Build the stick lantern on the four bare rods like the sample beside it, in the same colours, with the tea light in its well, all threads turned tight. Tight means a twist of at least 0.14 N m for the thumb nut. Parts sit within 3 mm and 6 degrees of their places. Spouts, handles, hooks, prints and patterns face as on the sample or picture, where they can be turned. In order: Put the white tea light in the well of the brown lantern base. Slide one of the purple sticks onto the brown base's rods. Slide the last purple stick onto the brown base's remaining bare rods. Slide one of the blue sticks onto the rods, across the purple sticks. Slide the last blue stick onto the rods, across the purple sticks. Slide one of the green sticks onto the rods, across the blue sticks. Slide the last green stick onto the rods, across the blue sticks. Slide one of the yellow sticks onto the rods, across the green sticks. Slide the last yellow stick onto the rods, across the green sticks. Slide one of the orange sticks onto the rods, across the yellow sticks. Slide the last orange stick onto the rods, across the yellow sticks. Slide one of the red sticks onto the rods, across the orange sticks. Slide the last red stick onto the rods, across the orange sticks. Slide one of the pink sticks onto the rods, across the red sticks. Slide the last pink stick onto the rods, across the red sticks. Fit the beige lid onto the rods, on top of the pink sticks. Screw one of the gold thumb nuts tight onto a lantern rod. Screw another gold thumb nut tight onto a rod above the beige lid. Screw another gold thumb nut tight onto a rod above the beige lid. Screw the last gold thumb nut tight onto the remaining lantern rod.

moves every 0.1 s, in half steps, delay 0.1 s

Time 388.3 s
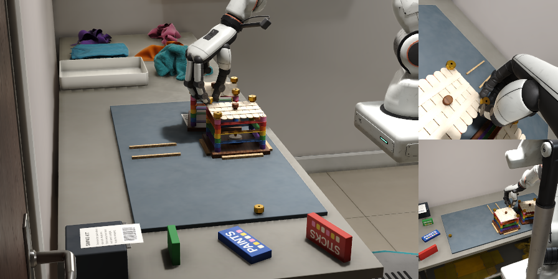C521 R500645707501600499409501458011t522551677i534583678m509583677r486561580l469559573e616527717

R502502501502536501500
R503500500502530501500
R502500501502526501500
R502500501503524500500
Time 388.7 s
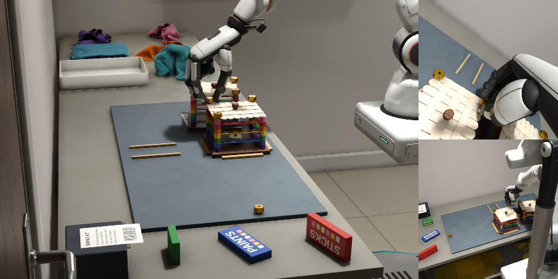C521 R500644707500600499401500485011t522551677i534583678m509583677r486561580l469559573e620526715

R502500501503524500500
R502502501500524500500
R502500501500524500500
R502500501500524500500
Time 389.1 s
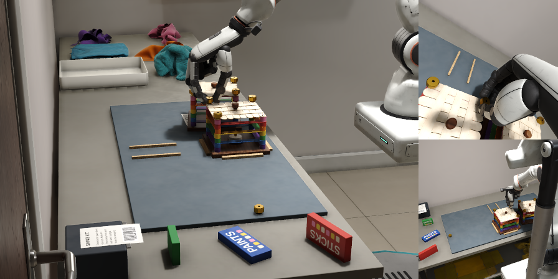C521 R500644707500600499400500503011t522551677i534583678m509583677r486561580l469559573e622526713

R502502501501528498500
R503502500501532498500
R503502500501540498500
R502502501500548500500
